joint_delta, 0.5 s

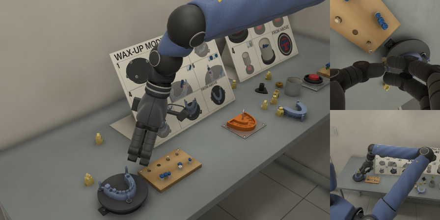R joints 122 24 -103 118 -56 24 48, 606 100 77, -3 32 -95, -80 55 21, 0, tips 0 -12 159, 15 11 161, -15 8 159. Torso joints 461. Base. Camera -37 364 658, 75 -39 -54, -47 -88 -1

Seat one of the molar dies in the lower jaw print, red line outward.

R508397543521466383909500t500502499i500498499m500500500 B500500499
